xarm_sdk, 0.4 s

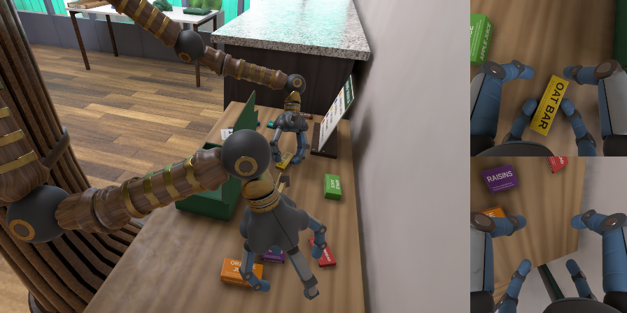R 685 -424 941, 37 -17 -91, 30 -91 29, 106, tips 0 -63 179, 63 0 179, 0 63 179, -63 0 179. L 792 82 834, -10 -59 -80, -79 -44 43, 73, tips 0 47 178, 46 0 178, 0 -46 178, -46 0 178. Base. Camera 538 -733 1465, 6 80 -60, 100 -4 3
right.set_servo_cartesian([684.8, -423.6, 941.1, 162.5, -16.7, 23.3])
right.set_gripper_position(462)
right.move_thumb(0.0, -63.1, 179.0)
right.move_index(62.8, 0.0, 178.9)
right.move_middle(0.0, 62.8, 178.9)
right.move_ring(-62.8, 0.0, 178.9)
left.set_servo_cartesian([791.9, 82.5, 834.5, 151.8, -25.1, -48.2])
left.set_gripper_position(317)
left.move_thumb(0.0, 46.9, 178.2)
left.move_index(46.2, 0.0, 177.8)
left.move_middle(0.2, -45.5, 177.5)
left.move_ring(-45.7, 0.4, 177.6)
base.move(0.0, 0.0, 0.0)

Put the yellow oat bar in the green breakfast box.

right.set_servo_cartesian([684.6, -423.4, 941.2, 162.5, -16.6, 23.3])
right.set_gripper_position(463)
right.move_thumb(0.0, -63.3, 178.8)
right.move_index(62.7, 0.0, 179.3)
right.move_middle(0.0, 62.7, 179.3)
right.move_ring(-62.7, 0.0, 179.3)
left.set_servo_cartesian([792.1, 85.5, 829.9, 151.9, -25.0, -48.2])
left.set_gripper_position(190)
left.move_thumb(0.0, 32.6, 178.9)
left.move_index(32.7, 0.0, 179.0)
left.move_middle(-0.3, -32.8, 179.1)
left.move_ring(-36.1, 0.1, 179.0)
